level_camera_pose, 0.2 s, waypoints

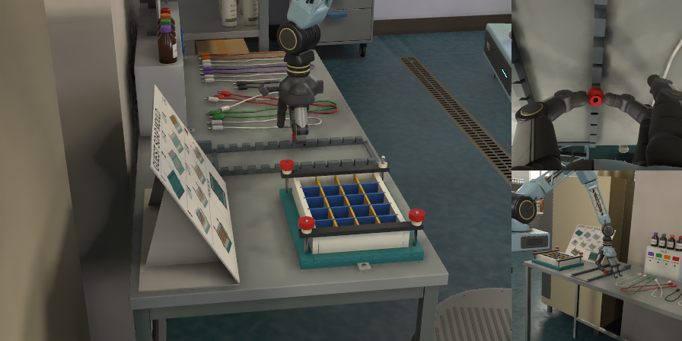R 96 824 1866, 0 100 4, -11 -4 99, 25, tips 0 -27 158, 30 95 176, 0 22 160, -30 100 175. Base. Camera 1736, -1 44 90, 100 2 0
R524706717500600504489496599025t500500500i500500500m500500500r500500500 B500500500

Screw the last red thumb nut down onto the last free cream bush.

R524707717499600504489496599010t500505498m500490496
